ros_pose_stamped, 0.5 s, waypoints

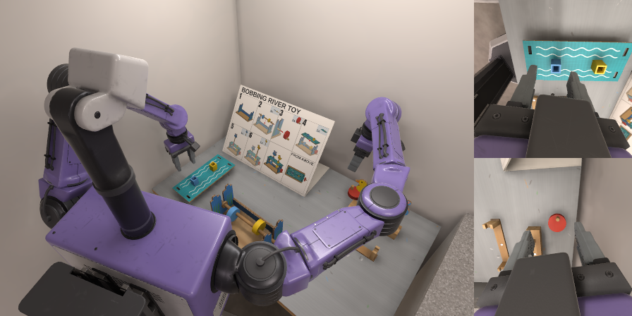R 622 -402 166, 2 15 -99, 98 -21 -1, 66. L 458 177 134, 0 0 -100, 85 -53 0, 50. Base. Camera -171 -330 898, 65 30 -70, 36 -93 -7
right_pose: {position: {x: 0.6221, y: -0.4020, z: 0.1658}, orientation: {x: -0.776, y: -0.626, z: -0.056, w: 0.052}}
right_gripper: {position: 0.0657}
left_pose: {position: {x: 0.4582, y: 0.1772, z: 0.1343}, orientation: {x: -0.874, y: -0.487, z: -0.003, w: 0.001}}
left_gripper: {position: 0.0498}
base: {forward: 0.0000, left: 0.0000, turn_left: 0.000}

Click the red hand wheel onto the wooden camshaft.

right_pose: {position: {x: 0.6152, y: -0.4410, z: 0.0852}, orientation: {x: -0.776, y: -0.626, z: -0.058, w: 0.049}}
left_pose: {position: {x: 0.4579, y: 0.1770, z: 0.1345}, orientation: {x: -0.874, y: -0.487, z: -0.002, w: 0.001}}
